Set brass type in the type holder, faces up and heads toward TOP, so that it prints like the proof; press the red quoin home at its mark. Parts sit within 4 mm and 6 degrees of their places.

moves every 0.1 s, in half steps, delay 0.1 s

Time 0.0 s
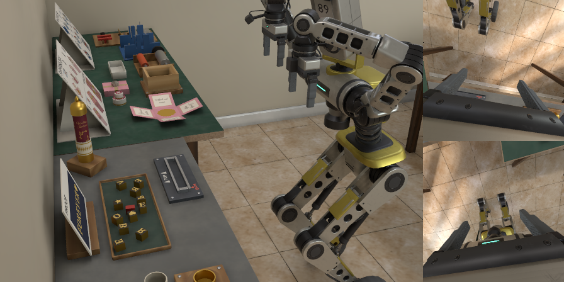C528 R554638648500600500474500597110e561599718 L565641572500600500526500403110e629608546

hold
B500500503
B500500510
B500500521
B500500531
B500500541
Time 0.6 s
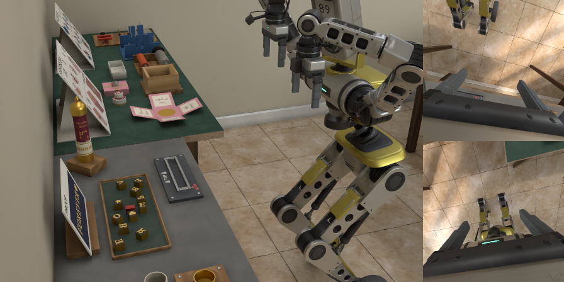C528 R555638644500600500469500595110e557599714 L570641568500600500531500405110e635608546

R501500498 L503500499 B500500550
B500500558
B500500564
B500500570
B500500574
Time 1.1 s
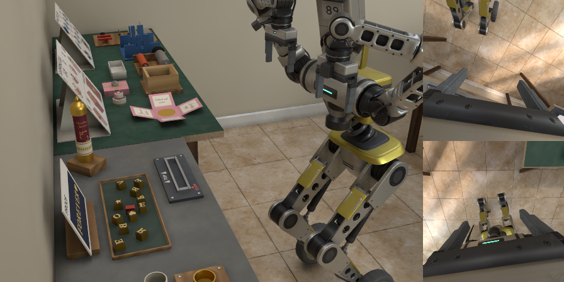C528 R560638627500600500446500584110e545599698 L593641557500600500554500416110e659608551

B500500577
B500500579
B500500579
B500500578
B500500575
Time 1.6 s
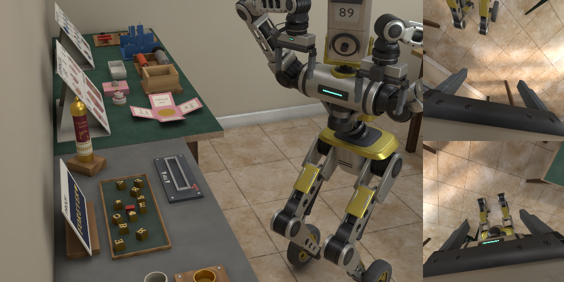C528 R570638609500600500423500564110e536599672 L623641553499600500577500436110e688608566

B500500571
B500500566
B500500560
B500500552
B500500543
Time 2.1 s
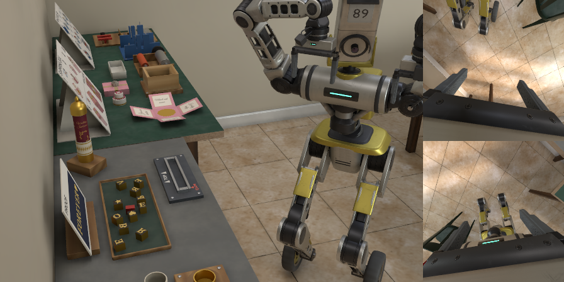C528 R582638598500600500411500545110e534599651 L646641555499600500589500455110e707608584

B500500534
L498500499 B500500524
B500500514
R497500501 L498500499 B501500503
B505500492
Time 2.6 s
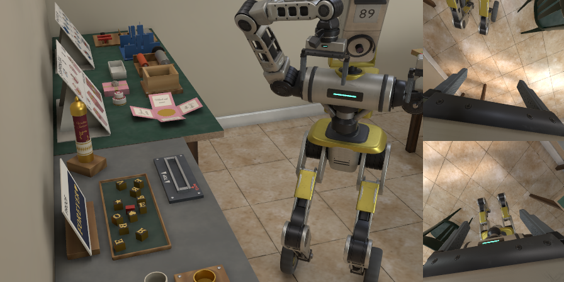C528 R585638595500600500408500540110e534599644 L652641556500600500592500460110e712608590

B511500482
B518500472
L498500499 B525499462
L496500498 B531498453
B536498445
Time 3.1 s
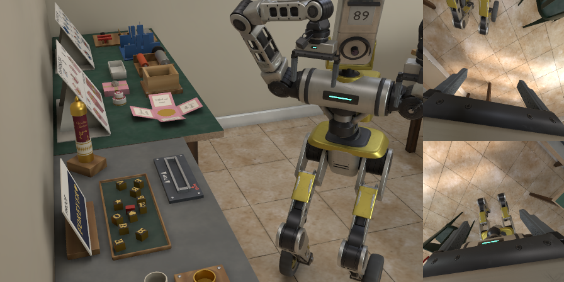C528 R572638590500600500415500552110e529599645 L632641542500600500585500448110e698608571

B540498438
B544498432
B547497427
R497500501 B550496424
B551496422
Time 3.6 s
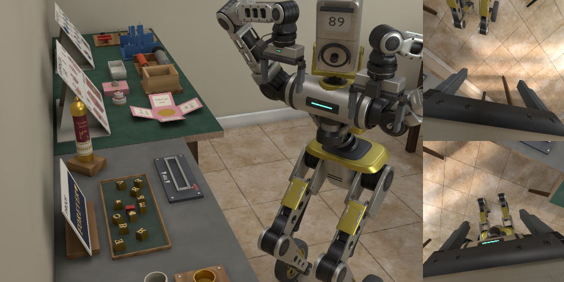C528 R547638585500600500430500571110e517599649 L594641524500600500570500429110e662608533

B551496421
B551496421
B549496423
B547497426
B544497431
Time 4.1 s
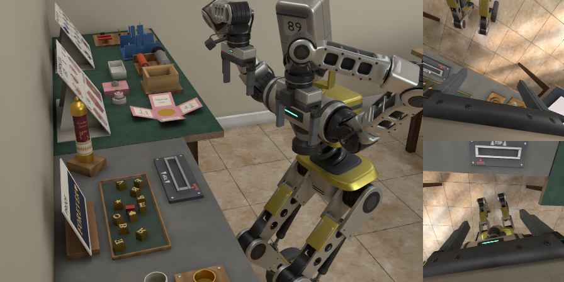C528 R513638588500600500456500590110e506599657 L538641515500600500544500410110e610608504

B541498437
B536498445
B530499453
B524499462
R503500499 B519500471
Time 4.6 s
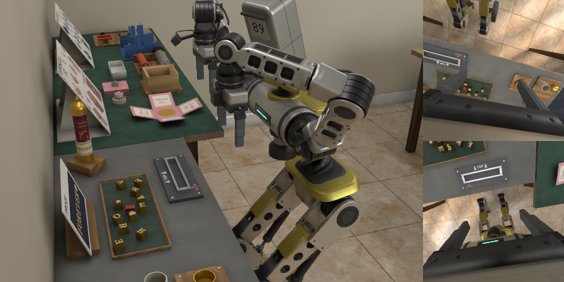C528 R494638595500600500473500596110e500599664 L506641518500600500527500404110e572608494

L503500499 B512500481
B506500491
hold
hold
hold
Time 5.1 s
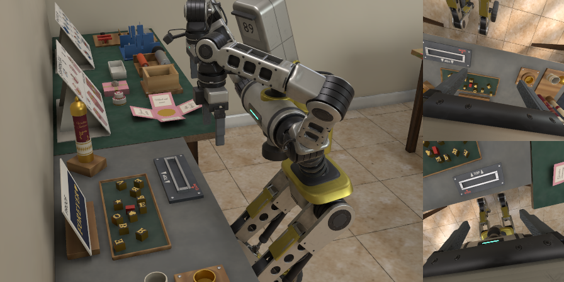C528 R492638595500600500475500597110e499599666 L502641519500600500525500403110e565608492

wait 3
L501500498
L501500492502498501500
L504502486503498503500
L506504481505498504500
L506504476505496504500
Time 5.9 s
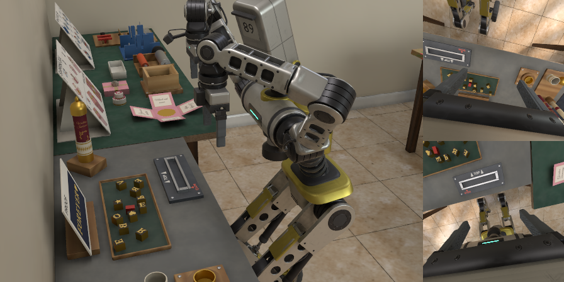C528 R492638595500600500475500597110e499599666 L503641516498600502526503403110e567610490

L508506471507494505500
L510510467508496506500e527526479
L512514464510496507500e529530478
L512516462509494509500e529540474
L511520461511496509500e526548470
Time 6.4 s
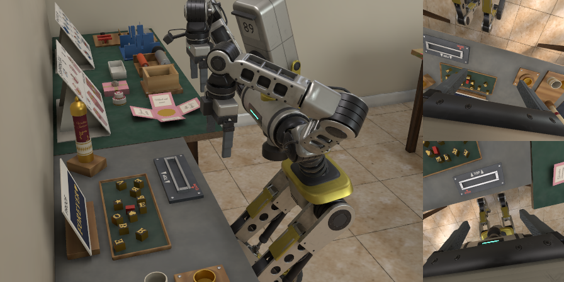C528 R492638596500600500475500597110e499599666 L505644508492599509530511405110e574619484

L511526461514496508500e524554469
L510532463516498509500e524562469
L508538466516500509500e520568469
L505542474517500510500e516576470
L501548478517502510500e510582472
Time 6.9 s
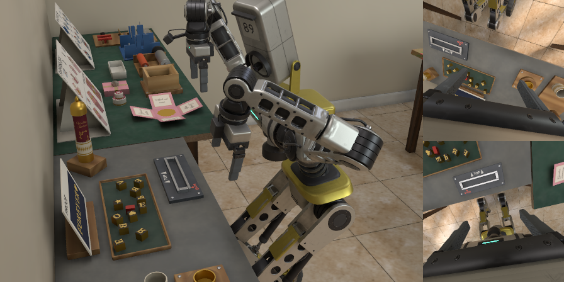C528 R492638595500600500475500597110e499599666 L508652498483596523530527408110e580637475

L494552484519506511500e504586476
L488554497519508511500e494588480
L479556508521508512500
Re500500500 L463556525528502510500e473596488
L443552545539492506500e461590494
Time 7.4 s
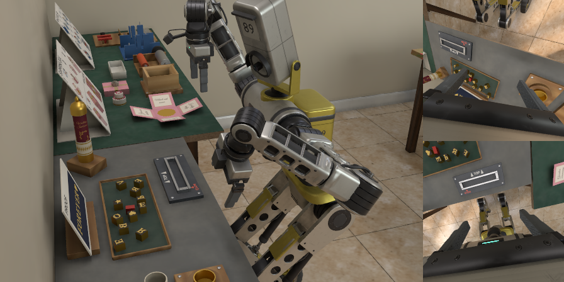C528 R492638595500600500475500597110e499599666 L503669499473585545521551416110e577662470

L429542567545488502500e444586499
L425532585545490498500e428582505
L425522591543492491500e423568510
L429512587540490483500e422546514
L433508582537490475500e424528514
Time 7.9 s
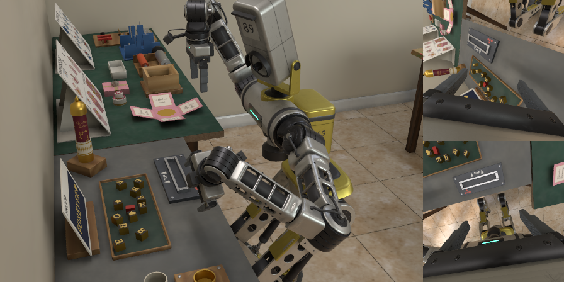C528 R492638595500600500475500597110e499599666 L485676518471565571529576442110e558682471

L435504583533490471500e422520518
L439504589525492467500e419510521
L445506594517496466500e418496523
L452510588507500470500e416484526
L458516580494506473500e413478534
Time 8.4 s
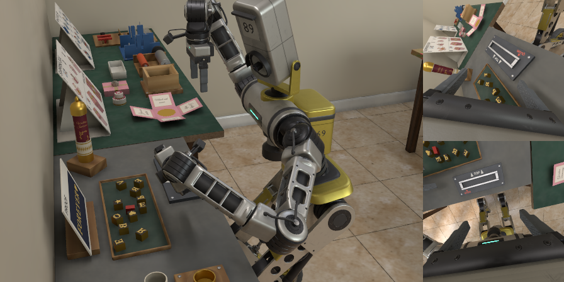C528 R492638595500600500475500597110e499599665 L468678542484553583554575462110e535683477

L464520576485510474500e413468538
L469522571479510478500e419456541
L474524563473508482500e427448542
L476524555468504484500e434444545
L477522547464502486500e442440547
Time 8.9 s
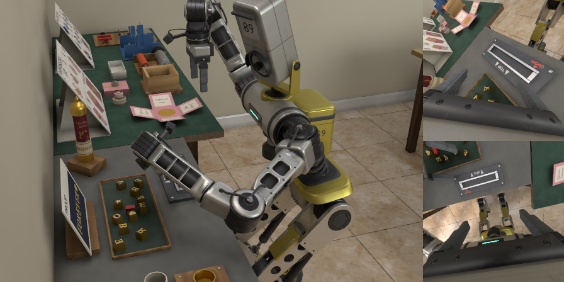C528 R492638595500600500475500597110e499599665 L459685563505571570565551444110e513671489

L479520537463500490500e449434545
L480520526462498492500e459432548
L478516514460494496500e466434548
L478512506461492498500e473438547
L477506498462492501500e480440546
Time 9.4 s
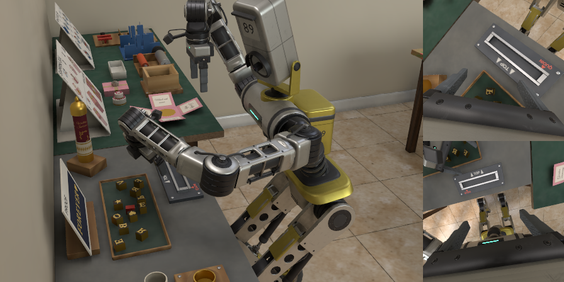C528 R492638595500600500475500597110e499599665 L453689569510591541570523433110e502653502

L477502492466490503500e486444542
L479498488467490505500e492448538
L480496487469490506500e495454537
L480492485473490506500e496460533
L482490486478492506500e499468528
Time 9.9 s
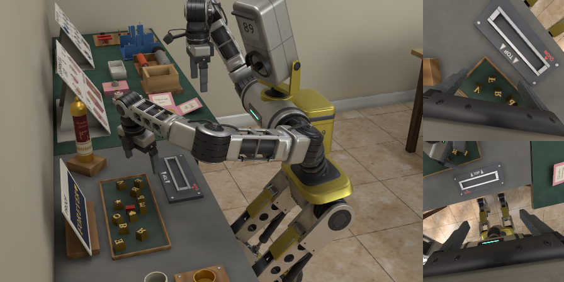C528 R492638596500600500475500597110e499599666 L447689567505599515576506435110e499640512

L484490486482494505500e500472524
L488492488485494504500e503476519
L491492491489494504500
L494496493494496504500
hold
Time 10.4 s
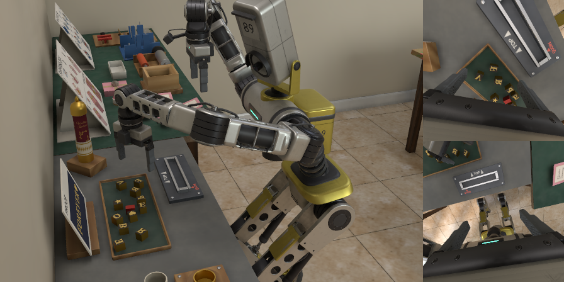C528 R492638596500600500475500597110e499599666 L444687563500600501579500439110e499635517

L500500500
hold
hold
R499500502 L500502500498500499460
R497500507 L500512500498500499460
R494502519 L500526500498500499460
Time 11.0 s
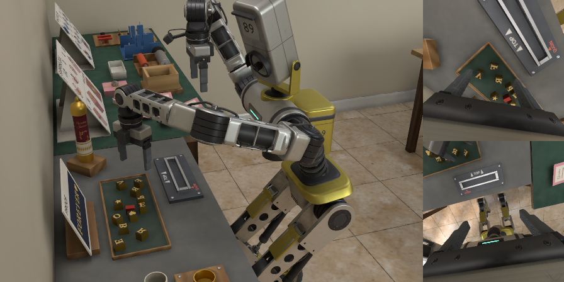C528 R492638596500600500475500597110e499599666 L444688563500600500579500439070e499635517

R486504537 L503540499500500500467
R478506556 L502546501
R468508573e499526563 L500538500
R465510585e502532571 L500522500
R464510591e503538573 L500510500
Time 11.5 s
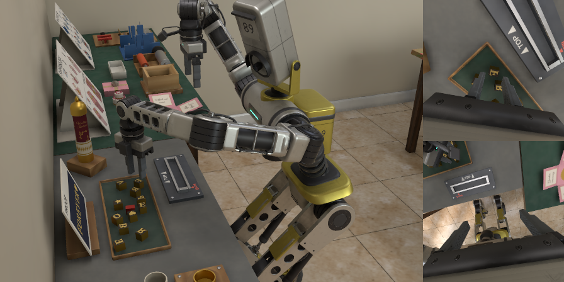C528 R485640612500600499475501597110e498606681 L444697563500600500579500439037e498639516

R462510590e502542569
R462510590e505544563
R462510590e506544560
R461510592e508546556
R461510592e509546550
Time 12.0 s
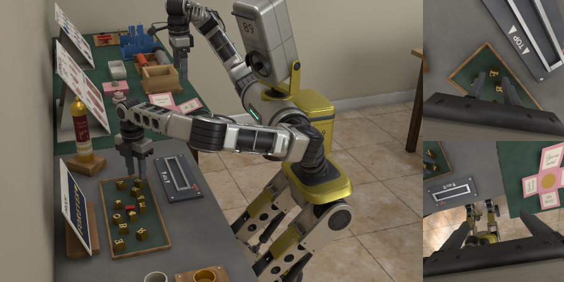C528 R474643637500600499475501597110e499618698 L444698563500600500579500439037e498639516

R462510590e520536544
R464508587e537518536
R468506578e539506526
R472506564e529504517
R481504544e519502511
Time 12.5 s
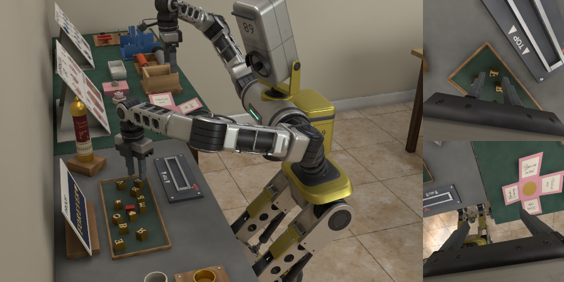C528 R465645659500600499475501597110e507624707 L444698563500600500579500439037e498639516

R489502526e511498505
R495500511
hold
hold
hold
L503512499
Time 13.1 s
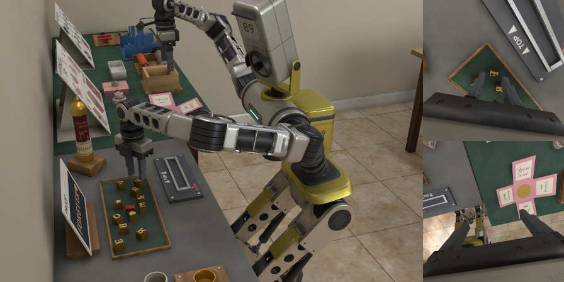C528 R463645663500600500475500597110e508624708 L444698563500600500579500439037e498639516

L503526499
L501530498500498500500
L500524500
L500516500
L500508500
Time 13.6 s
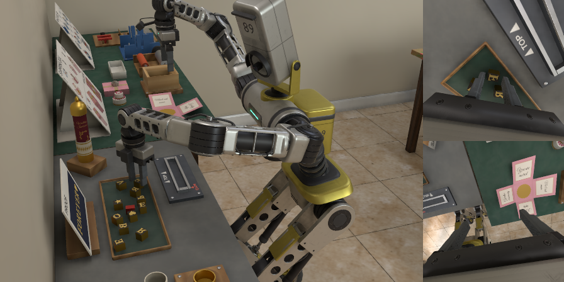C528 R463645662500600500475500597110e508624708 L444704563500600500580500440037e498642515

hold
hold
L500500500500500500463
hold
hold
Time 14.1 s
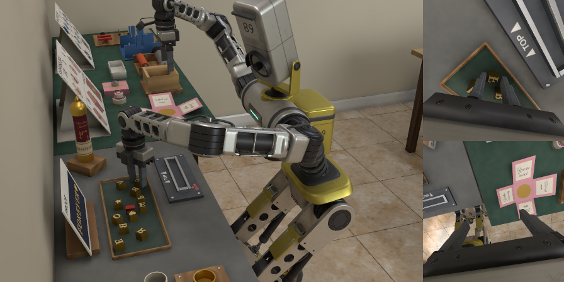C528 R463645662500600500475500597110e508624708 L444704563500600500580500440024e498642515

hold
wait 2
L500480500
L502458505500498500500
L517438525500480500500
L536430547500458500500e510450522
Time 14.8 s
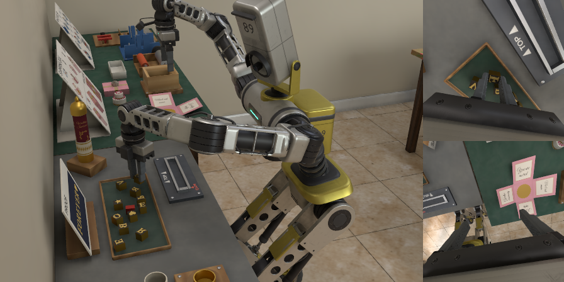C528 R463645662500600500475500597110e508624708 L447694567500600500586500449024e498638516

R499500502 L553446569500438500500e510446531
L563472585500424500500
L568494589500420500500
L567508586500422500500
L556524571501440498500
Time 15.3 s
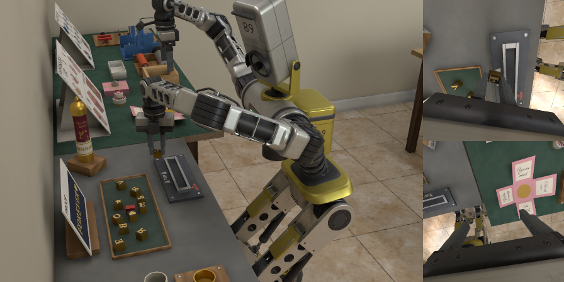C528 R463645663500600500475500597110e508624708 L464690589500600499599500514024e500627527

L541534551501462498500
L523532528502482501500
L509524510502494501500
L501514503
hold
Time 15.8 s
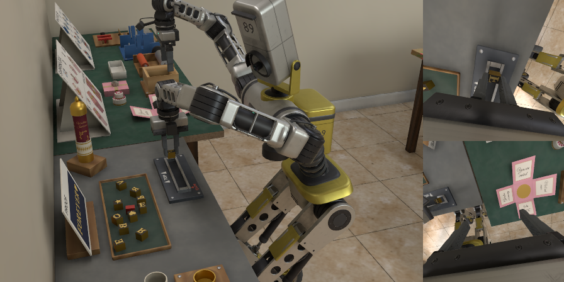C528 R463645663500600500475500597110e508624708 L468697594500600500596500526024e499627531

hold
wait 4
L500506500
L500510500
L500510500
L500508500
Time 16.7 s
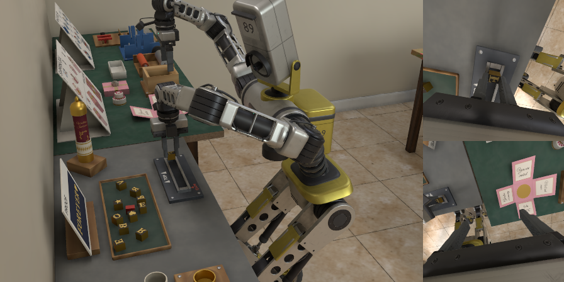C528 R463645663500600500475500597110e508624708 L468699594500600500596500526024e498628531

L501512503e501498507
L501514503
L498512504
L498512504
hold
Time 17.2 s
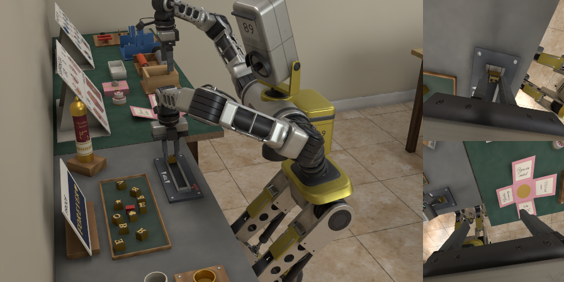C528 R463645663500600500475500597110e508624708 L468702595500600500597500526024e498629532

L499502502
hold
hold
L499500502500500500510
L499500502500500500509
hold
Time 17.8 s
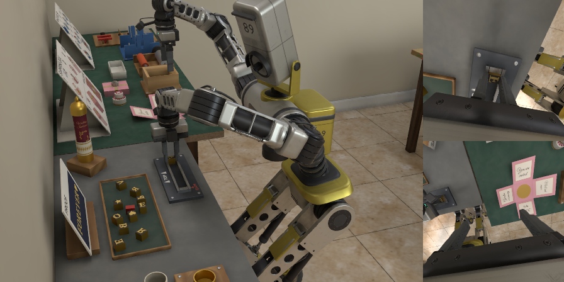C528 R463645663500600500475500597110e508624708 L468703595500600500596500526034e498629533

hold
hold
hold
L501482498
L498462490500502500504
L481450459500510500500
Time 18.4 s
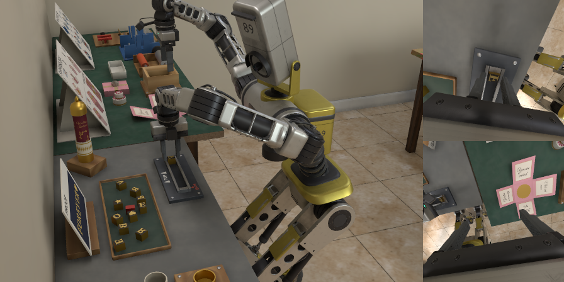C528 R463645663500600500475500597110e508624708 L467699595500600500597500526037e499627532

L465452426500518500500
L456462402500532500500
L455476395500546500500
L452488391500550500500
L451494389500552500500
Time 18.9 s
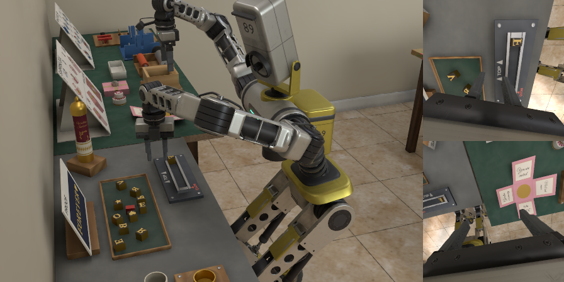C528 R463645663500600500475500597110e508624708 L455689566500600500599500488037e503630514

L451498389500554500500e516520448
L451500389500554500500
L453504389498554499500
L452510391498552499500
L453514394499546502500
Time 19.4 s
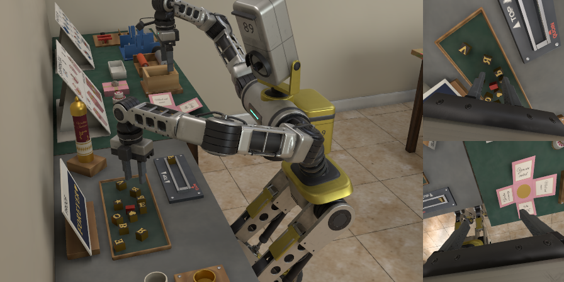C528 R463645663500600500475500597110e508624708 L442691536501600500582500443037e506637503

L455520399499540502500
L462528418500528500500
R500500500 L474534440498516499500
L486532468
L493526490
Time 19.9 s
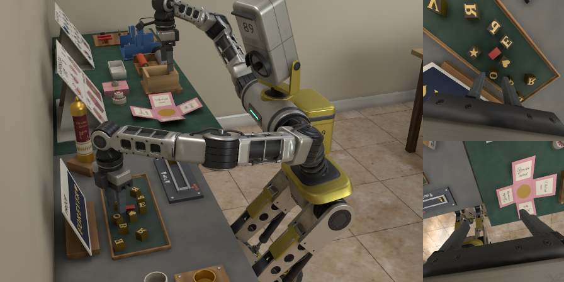C528 R463645663500600500475500597110e508624708 L435698519501600500570499429037e505644501

L498514499
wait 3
L500500500
hold
hold
L500506500
L500512500502500501500
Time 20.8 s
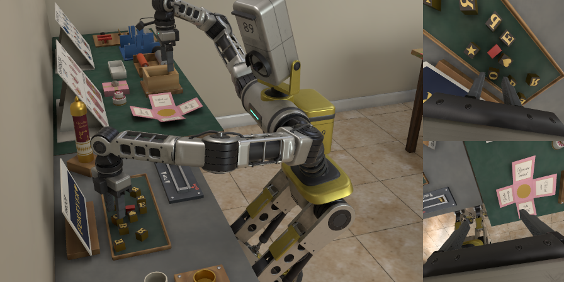C528 R463645663500600500475500597110e508624708 L435699519500600500571499429037e505645501

L500520500
L499522502
L499518502
L500508500
hold
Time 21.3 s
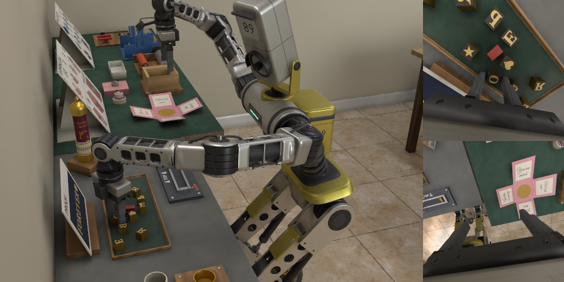C528 R463645663500600500475500597110e508624708 L435704519500600500571500429037e505647500

hold
L500500500500500500463
hold
hold
hold
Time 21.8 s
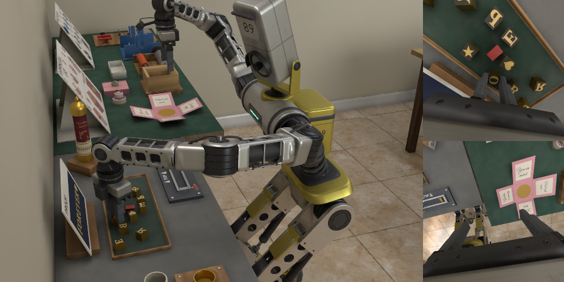C528 R463645663500600500475500597110e508624708 L435704519500600500571500429024e505647500

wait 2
L500482500
L502460505
L513440530500494500500e508462508
L528432556500484500500
L541444581498468499500
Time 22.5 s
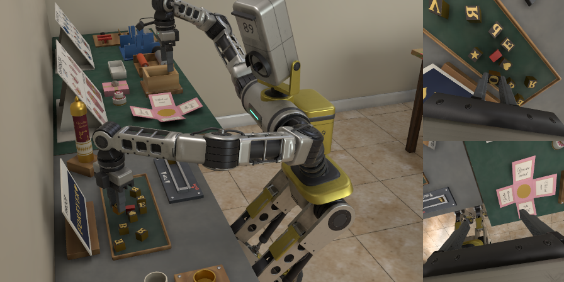C528 R463645663500600500475500597110e508624708 L439691527500600500577500436024e506640501

L550466599500456500500
L554484607500448500500
L555490609500446500500
L554494611501444498500
L555496609503444499500e493466541
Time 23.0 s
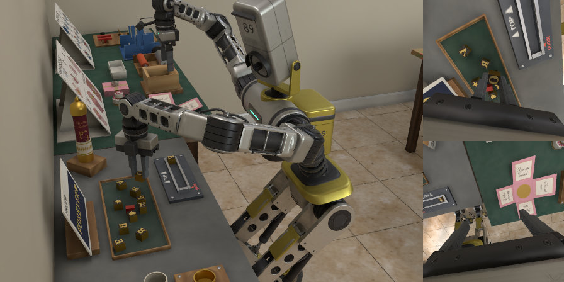C528 R463645663500600500475500597110e508624708 L453688557500600499598500480024e506632507

L553502608502444501500
L553506608500446500500
L552512606500450500500
L549520598500458500500
L539530576502474501500
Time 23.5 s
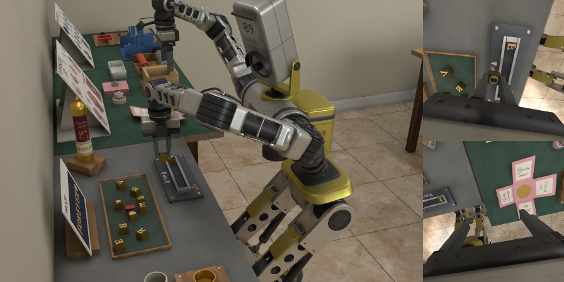C528 R463645663500600500475500597110e508624708 L467691585500600499597500523024e503625522

L528538551502488501500
L513536525
L503528508
L500514500
hold
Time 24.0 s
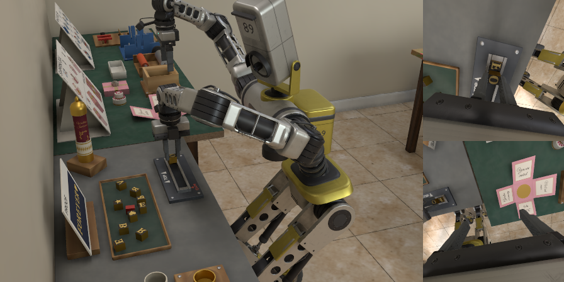C528 R463645663500600500475500597110e508624708 L469698590500600500596500526024e500627527

hold
L500502500
L499506502
L499512502
L498514504
L498514504
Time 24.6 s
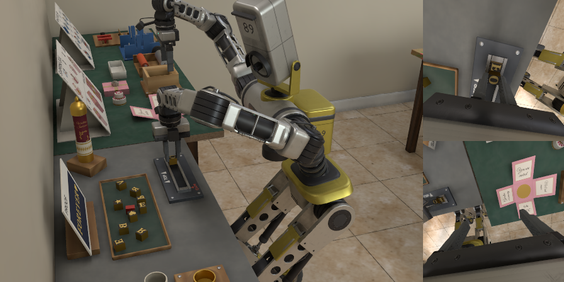C528 R463645663500600500475500597110e508624708 L469700590500600500596500526024e499628527

L498510504
L498506504
hold
hold
hold
L499500502501500498510
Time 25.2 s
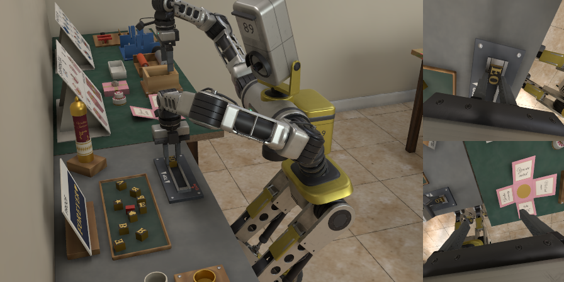C528 R463645663500600500475500597110e508624708 L469702591500600500596500526024e499629528

L499500502501500498509
hold
hold
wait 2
L501480498e509484500
L495458491499504502504
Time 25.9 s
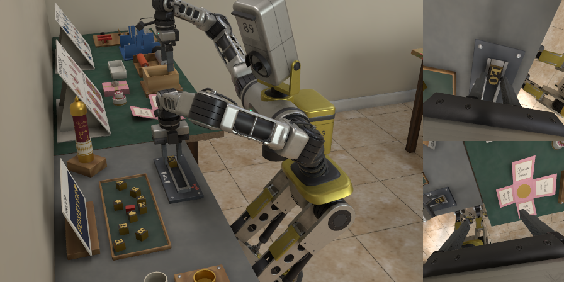C528 R463645663500600500475500597110e508624708 L469699591500600500597500526035e499628528

L474444460499522502500
L449444427500542500500
L435462406501558498500
L432484396500568500500
L430504395500570500500
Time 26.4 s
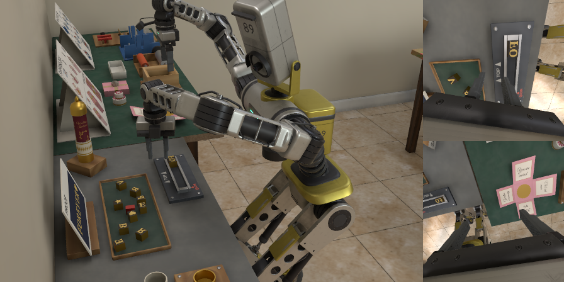C528 R463645663500600500475500597110e508624708 L454689568500600500598500479037e502630516

L433516398500566500500
L445532417500550500500
L460542441500532500500
L479540469497516501500
L491530490e498506499
